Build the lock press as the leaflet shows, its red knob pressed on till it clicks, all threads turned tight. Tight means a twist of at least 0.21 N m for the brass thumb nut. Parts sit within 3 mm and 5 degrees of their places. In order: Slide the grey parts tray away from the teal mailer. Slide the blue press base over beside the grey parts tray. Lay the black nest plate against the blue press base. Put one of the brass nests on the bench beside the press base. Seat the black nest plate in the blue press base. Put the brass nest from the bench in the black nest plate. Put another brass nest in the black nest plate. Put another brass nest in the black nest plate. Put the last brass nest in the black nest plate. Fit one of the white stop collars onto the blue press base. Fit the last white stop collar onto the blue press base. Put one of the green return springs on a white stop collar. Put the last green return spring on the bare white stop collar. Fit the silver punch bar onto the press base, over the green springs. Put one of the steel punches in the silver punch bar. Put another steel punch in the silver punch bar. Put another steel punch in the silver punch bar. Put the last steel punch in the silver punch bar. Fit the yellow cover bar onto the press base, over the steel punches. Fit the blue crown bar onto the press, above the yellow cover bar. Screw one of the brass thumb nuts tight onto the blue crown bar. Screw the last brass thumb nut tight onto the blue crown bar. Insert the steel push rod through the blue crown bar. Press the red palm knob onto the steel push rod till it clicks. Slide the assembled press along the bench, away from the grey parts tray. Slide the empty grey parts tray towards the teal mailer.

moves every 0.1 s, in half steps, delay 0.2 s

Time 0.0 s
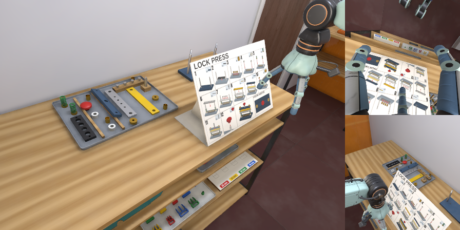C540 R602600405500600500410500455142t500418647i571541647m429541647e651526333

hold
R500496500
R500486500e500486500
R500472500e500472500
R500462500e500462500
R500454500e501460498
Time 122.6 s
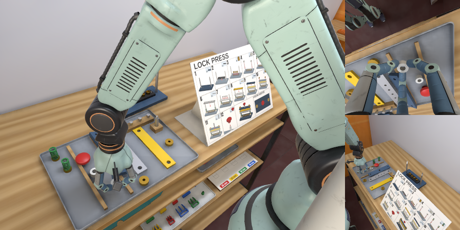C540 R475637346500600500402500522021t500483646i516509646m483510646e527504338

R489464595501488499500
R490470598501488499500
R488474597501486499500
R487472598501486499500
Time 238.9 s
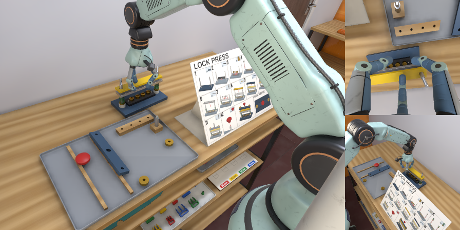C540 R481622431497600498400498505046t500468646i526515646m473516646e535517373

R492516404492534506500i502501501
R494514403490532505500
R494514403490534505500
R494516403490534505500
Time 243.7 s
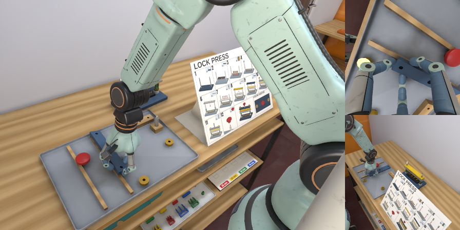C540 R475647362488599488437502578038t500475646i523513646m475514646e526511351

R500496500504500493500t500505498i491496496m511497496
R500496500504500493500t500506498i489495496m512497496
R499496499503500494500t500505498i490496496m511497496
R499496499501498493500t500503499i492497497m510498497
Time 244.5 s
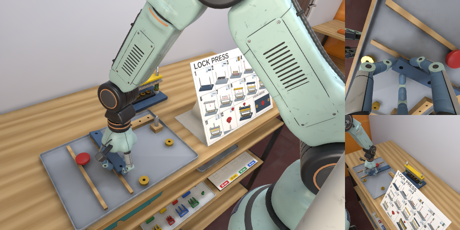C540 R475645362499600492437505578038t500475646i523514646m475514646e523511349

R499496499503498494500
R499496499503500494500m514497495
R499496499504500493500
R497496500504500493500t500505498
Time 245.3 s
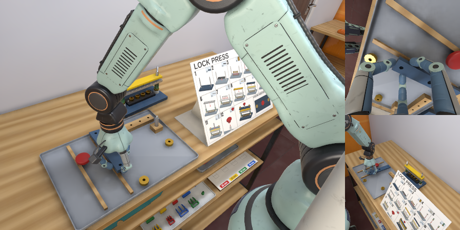C540 R475644361508600497437508577037t500476645i523514646m475514646e521512347

R499496499504500493500t500505499
R499496499504498493500i487495495m514497495
R499496499503498494500
R498496496502500491500
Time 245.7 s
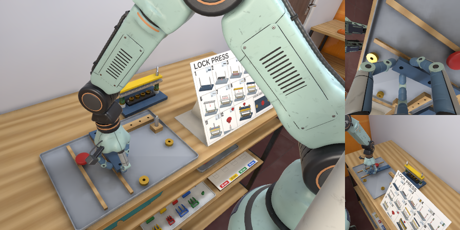C540 R474643361513599499438509578037t500476646i523514646m475515646e520513346

R500494494502500491500
R505496483503502494500m514497495
R514498470503504497500
R519498458501506499500
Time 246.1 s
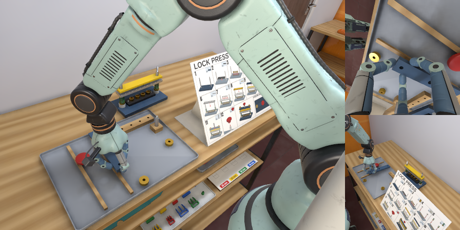C540 R475642359519598500439511578037t500476646i523514646m476515646e519514344

R522498452500506500500m515496494
R521500449500506500500t500504498
R523500451499506499500i487496495m514496495
R522498452497506500500m513496495
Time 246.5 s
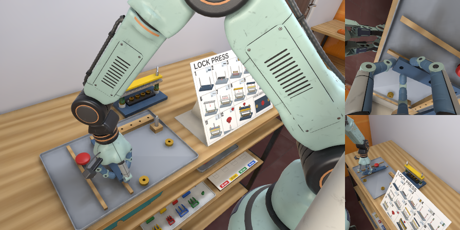C540 R479642349519598501442511581037t500476646i523513646m476515645e520511339

R522500455500506500500
R515504468501504501500i486496495m514495495
R508506483503502503500
R501508493504500504500i486497495
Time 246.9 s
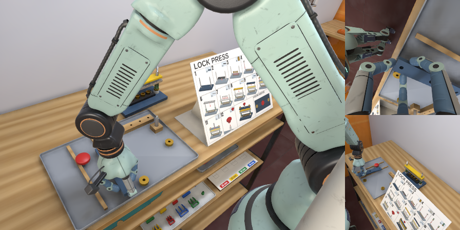C540 R483642340518598500445510583037t500476646i524513646m477515645e521509335

R501510496506500505500t500504499m513495495
R503512497507500504500i485497495
R501510499507500504500
R500510497506500505500
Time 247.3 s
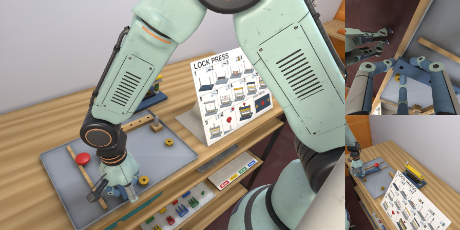C540 R484644339516599504445506583037t500476646i524513646m476515645e521509334

R501508499504500504500
R501504499
R500502500501500501500t500503499
hold
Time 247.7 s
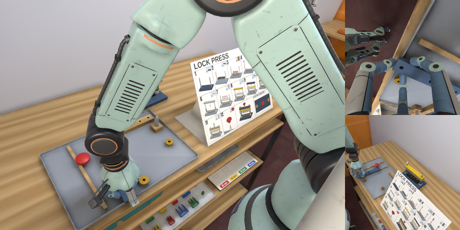C540 R484647339513599508445501584037t500476646i524513646m476515645e520509332

Ri485498495
Ri489497496m510496496
Rt500501500i496499499m504499499
Rt500499500i501501500m499501500
Rt500497500i503502500m498502500
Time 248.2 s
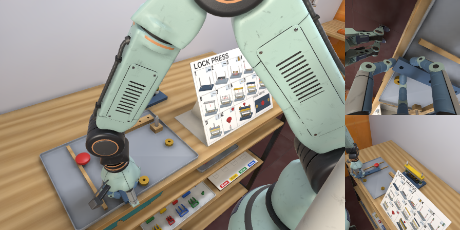C540 R484647339512599508445500584037t500476646i524513646m476515645e520509332

Rt500495500i504503500m497502500
Ri503502500
Rt500497500
Rt500497500m500499500
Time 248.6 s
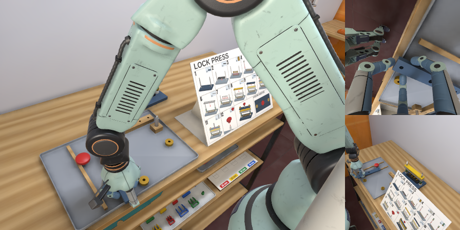C540 R484647339512599508445500584045t500471646i527515646m473517646e520509332

R500498500m500499501
R500484500
R500470503500496500500t500499500m499500500
R500470506499480499500m499500500
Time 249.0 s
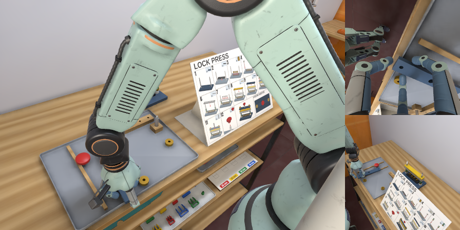C540 R484645339512599508445500584049t500468646i528516646m472517646e521508332

R496476510494460497500t500494500i505503500m494503500
R492482515491442498500t500493500i506504500
R491486519489426498500i505503500
R488488522489416498500
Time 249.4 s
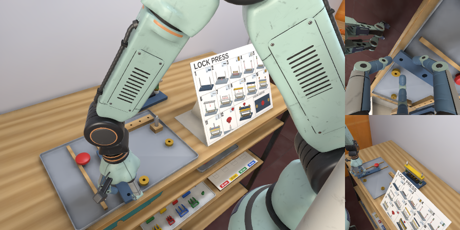C540 R483640341511599508424504565058t500463646i532518647m468519646e525505333

R488492522490412499500
R490496523490412499500
R490498523490412499500
R490498523492412500500
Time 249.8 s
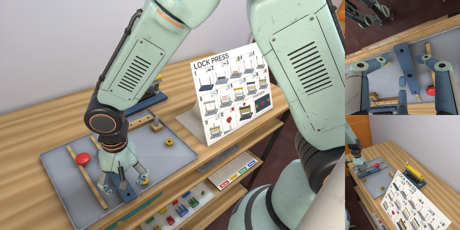C540 R480638346508600505400508506062t500461646i534519647m467519646e526504336

R488496522492412500500
R488496522493410502500
R488498522493412502500
R488498522494412500500
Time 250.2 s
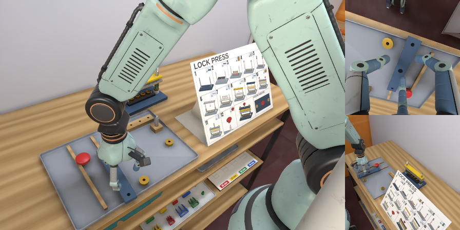C540 R478637351505600503418506443063t500461646i534520647m467520646e527505338

R490496523496412502500
R491496522496414504500
R491498519496422504500
R492498515497436503500
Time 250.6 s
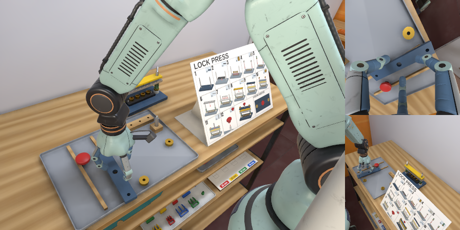C540 R476637355502600501470502404063t500461646i534520647m467520646e527505341

R495498512499456501500
R497498506500478500500
hold
hold
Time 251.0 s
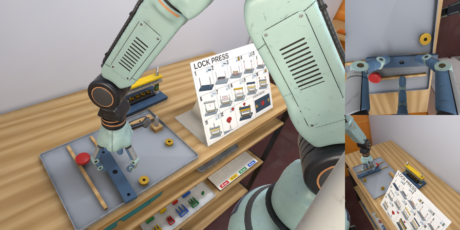C540 R474636358500600500505500400063t500461646i534520647m467520646e527505343

hold
hold
R497514500500498500500
R496528502500496503500
R497540500
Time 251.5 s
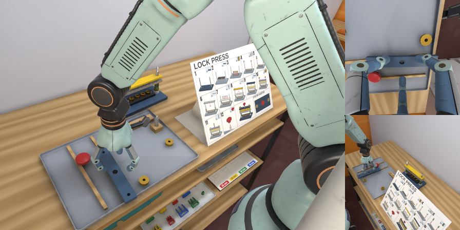C540 R474637358500600500506500400063t500461646i534520647m467520646e527506343

R499544499500498500500
R499534499
R499524501
R501512501
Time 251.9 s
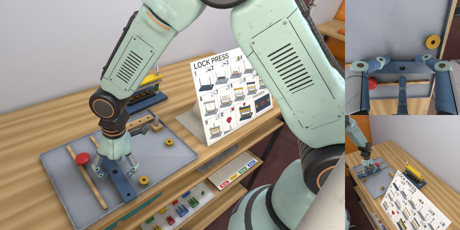C540 R474646358500600500508500400063t500461646i534520647m467520646e522511344

hold
hold
Rt500504500i496498500m504498500
hold
Rt500504500i496498500m504498500
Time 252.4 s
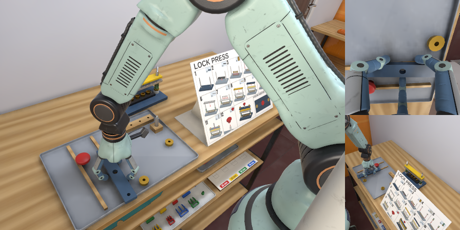C540 R474647358500600500508500400062t500461646i534519647m467519646e521512345

Rt500504500i496498500m504497500
Rt500504500i496498500m504498500
Rt500504500i496497500m499500500
Rt500504500i500499500m499500500
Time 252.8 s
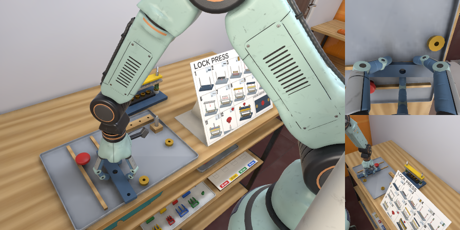C540 R474647358500600500508500400052t500466646i529517647m471517647e521512345

Rt500505500i501501500
Rt500501500i498499500m502499500
Rt500503499i493496498m507496498
Ri493496498
Rt500504499i494497498m508495498
